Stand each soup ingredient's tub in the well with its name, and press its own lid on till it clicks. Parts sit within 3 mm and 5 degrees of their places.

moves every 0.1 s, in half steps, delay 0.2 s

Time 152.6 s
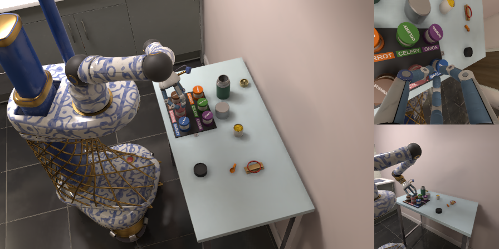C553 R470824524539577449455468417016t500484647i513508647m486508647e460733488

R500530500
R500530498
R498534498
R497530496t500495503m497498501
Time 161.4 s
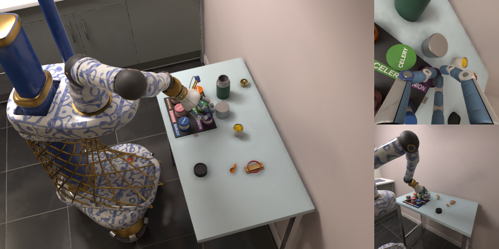C553 R498831517565576498535468412009t500492642i514508647m492511645e441726463

R492432497499500506500t500458504i515509501m468509502e455418525
R484404502501500510500t500468499i516509501m472511499e430384544
R470396500500500514500t500489498i516509500m487509499e409366566
R462402501500500514500t500498499i516509499m493509499e399370582
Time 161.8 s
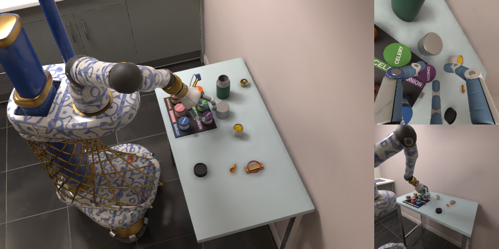C553 R498827515564577497535468412043t500465648i522513646m474513647e436717465

R461424503501500512500t500502500m498505500e407398583
R469448502501500508500t500501500i507504500m499503500
R482472500t500501500
hold
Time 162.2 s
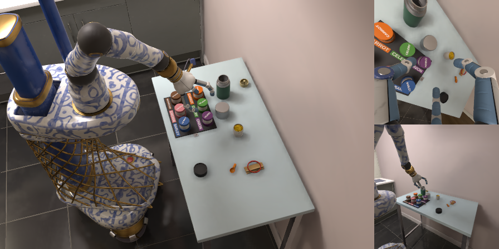C553 R490805515556583497537472412087t500446647i542524647m455525646e417692480

hold
hold
hold
hold
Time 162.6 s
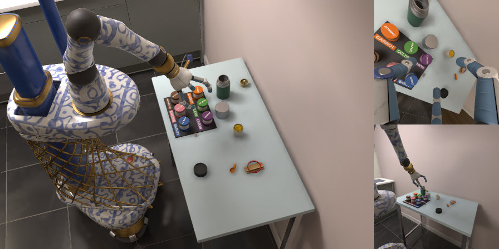C553 R488802515555584498538473412089t500447647i545526647m455526646e411687486

hold
hold
hold
hold
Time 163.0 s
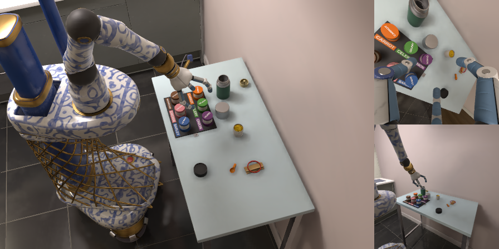C553 R488802515555584498538473412089t500447647i545526647m455526646e411687486

hold
hold
hold
hold
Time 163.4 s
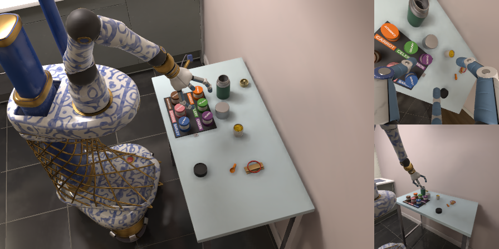C553 R488802515555584498538473412089t500447647i545526647m455526646e411687486

done
